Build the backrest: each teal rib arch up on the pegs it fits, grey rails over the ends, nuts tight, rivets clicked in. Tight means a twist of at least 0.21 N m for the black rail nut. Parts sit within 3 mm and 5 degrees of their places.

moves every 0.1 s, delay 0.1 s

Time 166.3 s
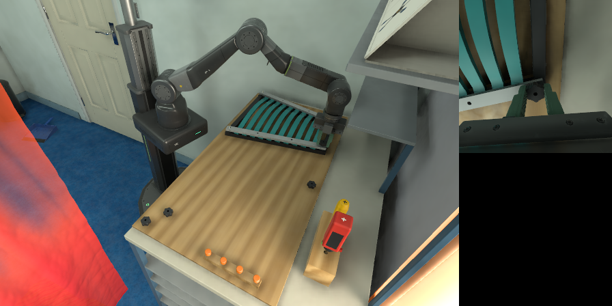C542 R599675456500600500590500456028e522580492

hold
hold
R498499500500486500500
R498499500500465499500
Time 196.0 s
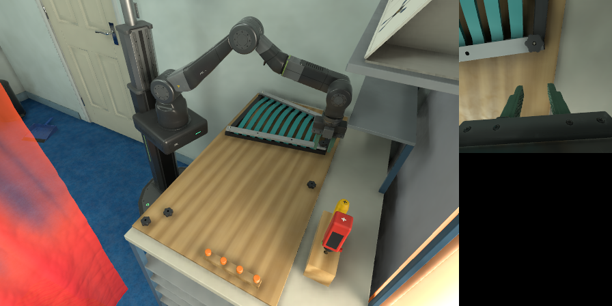C542 R590667434501600501597500475041e516577482

R479499454499473500500
R480499455499474500500
R481499458500476500500
R483500464500479500500
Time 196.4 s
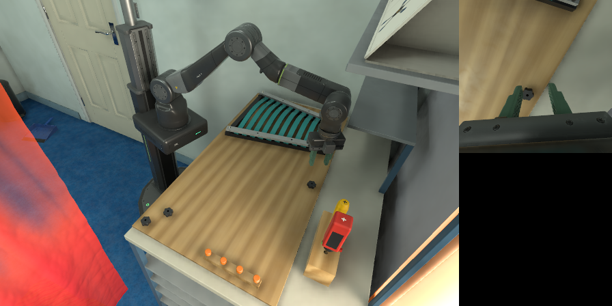C542 R581667415501600500599499513043e513580471

R488502476499486500500
R493505488499493500500
R498504496500497500500
R499501499
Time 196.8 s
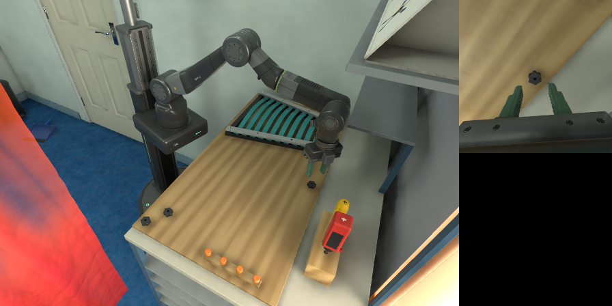C542 R578669408501600500596499527043e512582467

hold
hold
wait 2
R499500501
hold
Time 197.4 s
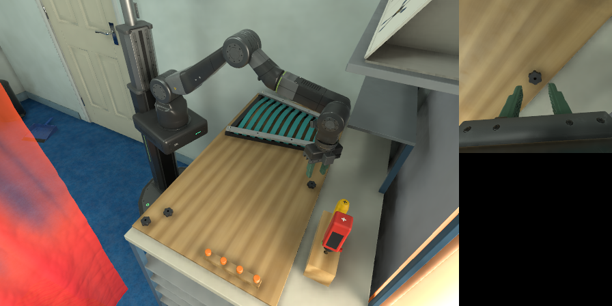C542 R578669408500600500596500527043e512582467

hold
hold
R499512500
R499524500
R499529500500500501500
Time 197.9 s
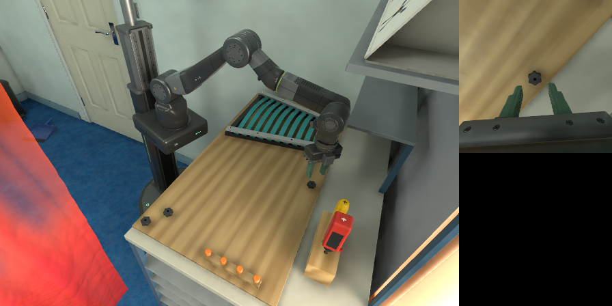C542 R578673408500600500596500527043e513584467

R498526500
R498521501
R498515500
R499507500
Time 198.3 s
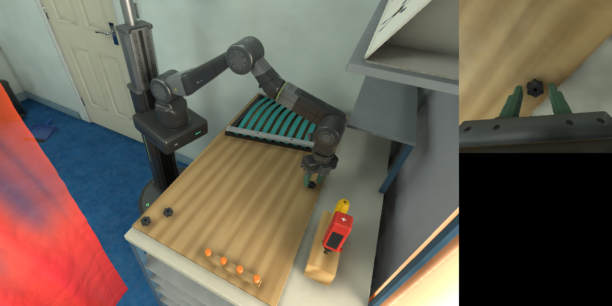C542 R578683408499600500596500527043e516588466

R499502500
hold
R499499501500500500460
R499499500500500500460
R499499500500500500460
hold
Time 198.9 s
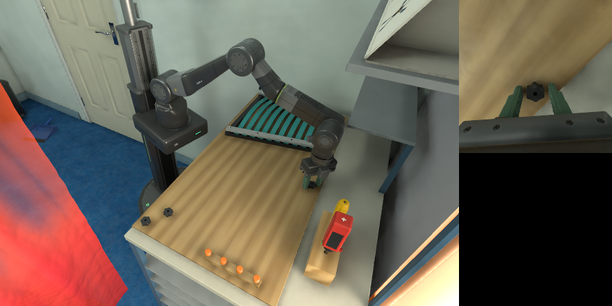C542 R578685408500600500596500527043e516588465

R499499501500500500463
hold
hold
R499499500
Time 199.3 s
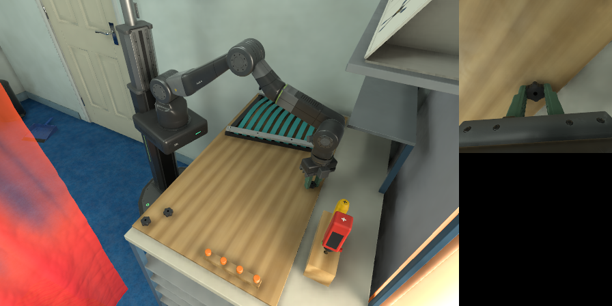C542 R578685408499600500596501527028e516588466

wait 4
R499486500
R500472501
R502461507
R505460515500497500500
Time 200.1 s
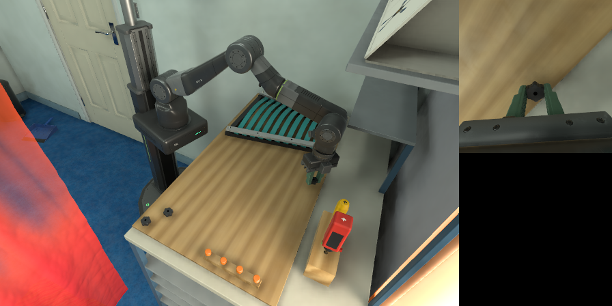C542 R579675409500600500596500527028e514584467

R510471525500482500500
R515487534500466501500
R519497541500460501500
R521499545500460500500
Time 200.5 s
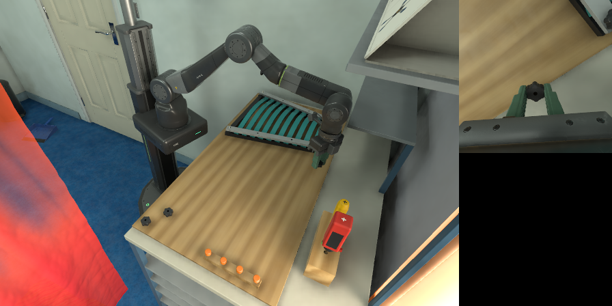C542 R585667423499600500578501563028e515580476

R521499547500461499500
R521499548500461500500
R521499548501461500500
R521499547501460500500
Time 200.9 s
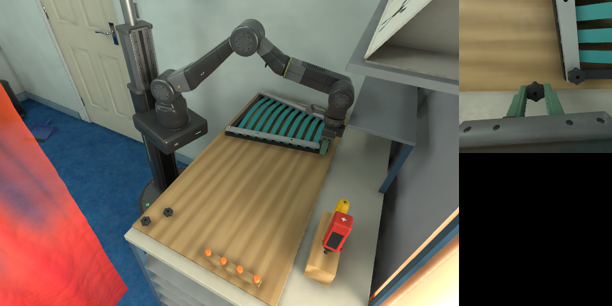C542 R595667443499600499530501595028e519579486

R521499547500460500500
R521499548500461500500
R521499548501461500500
R521500547501461499500
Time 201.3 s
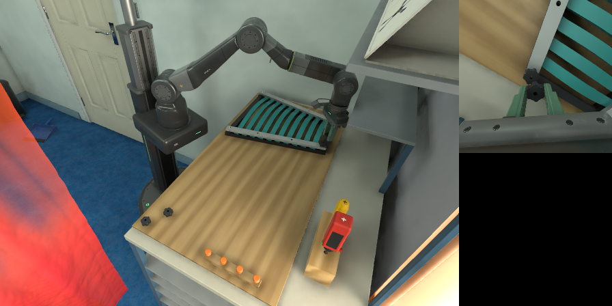C542 R605667463499600499471500596028e523581497

R521500547500461499500
R521499548500461500500
R521499548500460500500
R521500546501461500500
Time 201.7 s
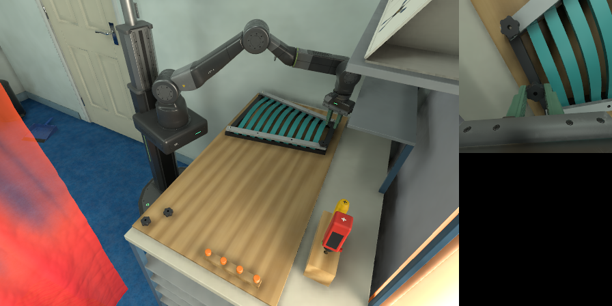C542 R615668484500600499423500564028e528586507

R519499543501464500500
R517499538500468500500
R512499529500476499500
R507499520501484499500
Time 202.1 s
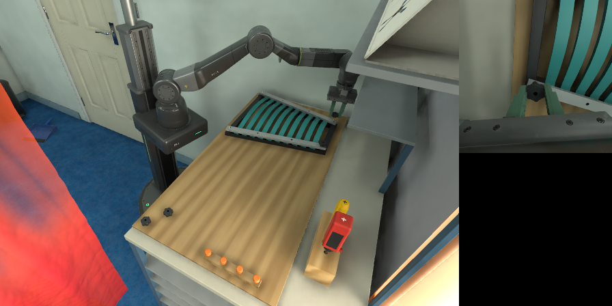C542 R623668500500600499402500522028e533594515

R503498510501492500500
R500499503500497500500
hold
hold
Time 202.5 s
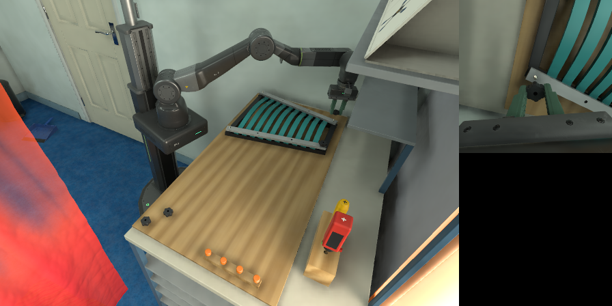C542 R624668502500600500401500514028e533595517

hold
hold
hold
R498499499
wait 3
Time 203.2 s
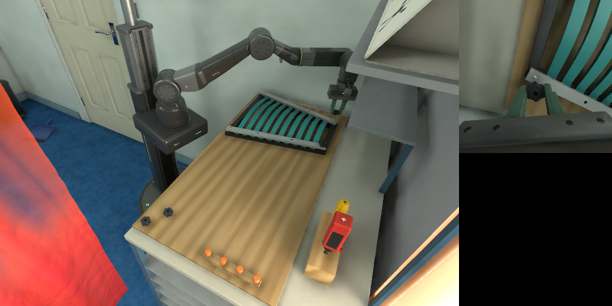C542 R624668502500600500401500514028e533595517

R498500500
R498502498
R498503497
R498504497
R498504498
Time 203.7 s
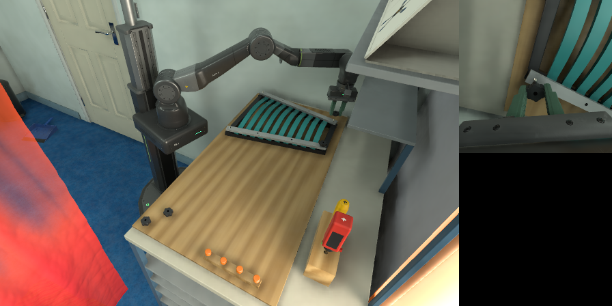C542 R624669501500600500401500514028e533595516

R498504497
R498504497
R498504497
R499504499
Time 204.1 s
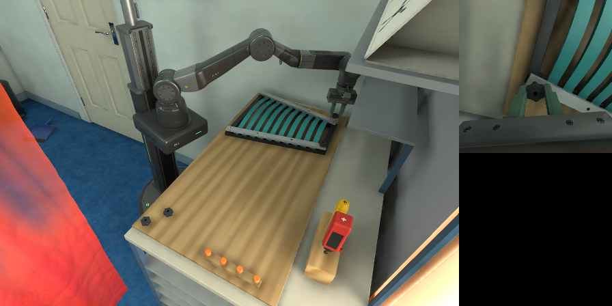C542 R624672500500600500401500514028e534596515

R499503500
R499503500
R498503500
R498503500
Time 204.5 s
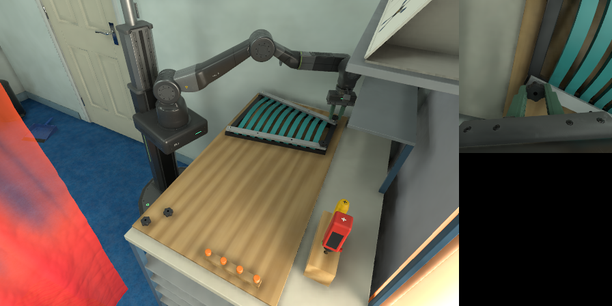C542 R624674500500600500401500514028e534597515

R499503500
hold
hold
R498500500500524500500
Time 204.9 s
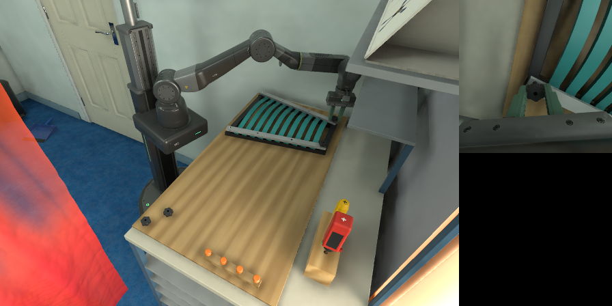C542 R624675500500600500401500514028e534597515

R498500500500549500500
R498500500500558500500
R498500500500559500500
R498500500500559500500
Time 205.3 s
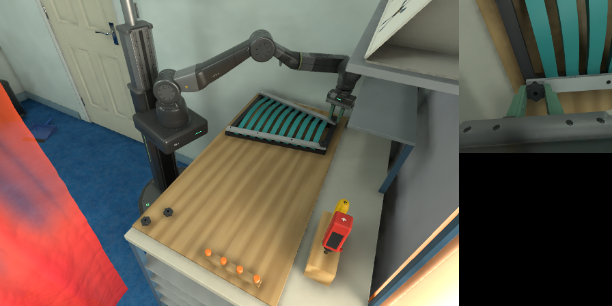C542 R624675500500600500440500580028e534597515

R498500500500559500500
R498500500500559500500
R498500500500559500500
R498500500500559500500
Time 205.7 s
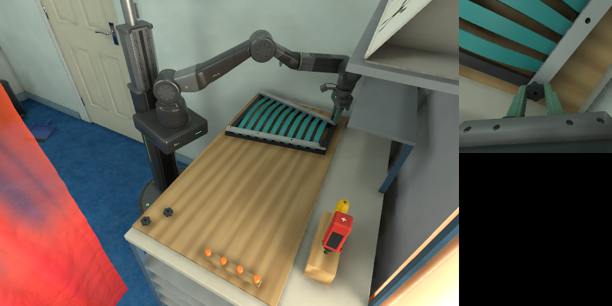C542 R624675500500600500523500597028e534597515

R498500500500559500500
R498500500500559500500
R498499500500559500500
R498499500500559500500
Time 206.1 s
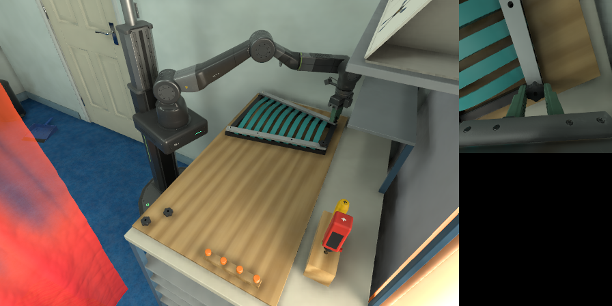C542 R624675500500600500590500544028e534597515

R498499500500560500500
R498499501500560500500
R499499501500559500500
R499499501500559500500
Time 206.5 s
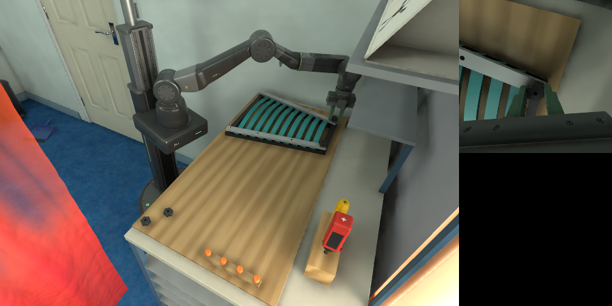C542 R624675500500600500591500459028e534597515

R499499500500555500515
R499499500500534500510
R499499500500513500500
hold
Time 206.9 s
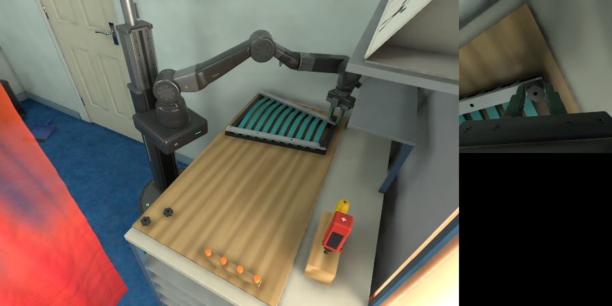C542 R624675500500600500558500419043e534597515

hold
hold
hold
hold
R498499500500476500500
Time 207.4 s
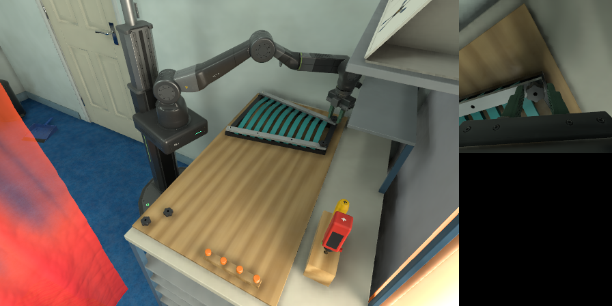C542 R624675500500600500558500418038e534597515

R498499500500453500500
R499499500500445500500
R499499500500444500500
R498499500500443500500
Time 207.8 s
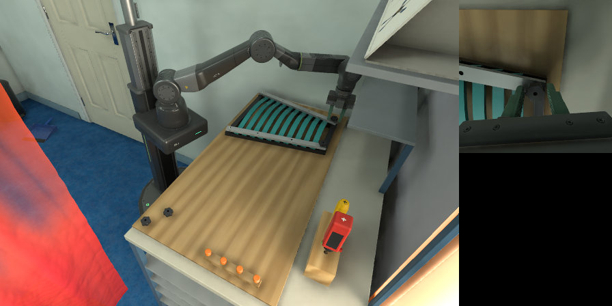C542 R624675500499600500598500480038e534598515

R498499500500443499500
R499498500500444500500
R499498500500444500500
R499499501500444500500
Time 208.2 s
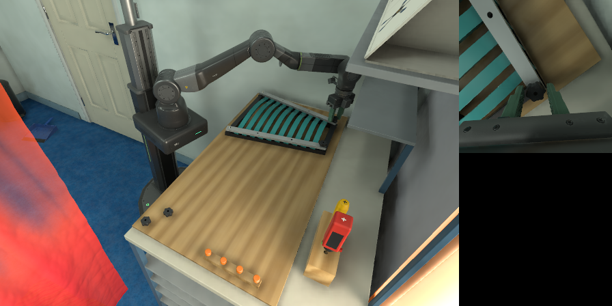C542 R624675500500600500580500560038e534597515

R498499500500444500500
R498499500500444500500
R498499500500444500500
R498499500500443500500
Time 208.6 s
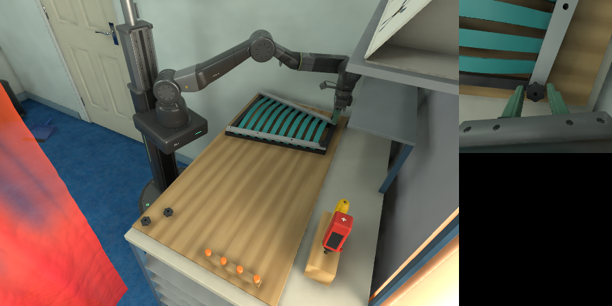C542 R624675500500600500510500600038e534597515

R499499500500443500500
R499499500500444500500
R498499500500444500500
R498499500500444500500
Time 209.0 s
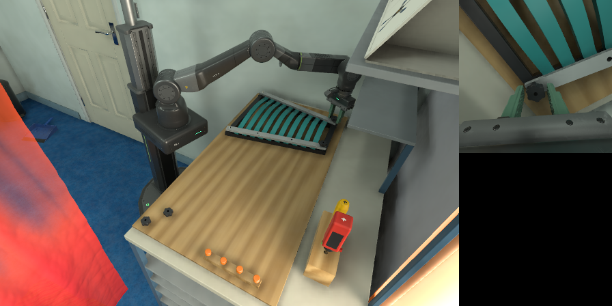C542 R624675500500600500432500574038e534597515

R499498500500444500500
R499499500500443500500
R498499500500447500462
R498499500500467499500
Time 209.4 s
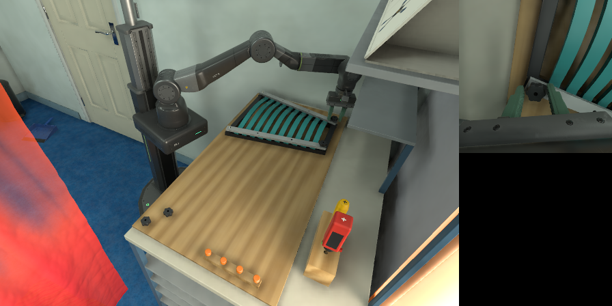C542 R624675500499600500400499501038e534597515

R499498500500488499500
hold
hold
hold
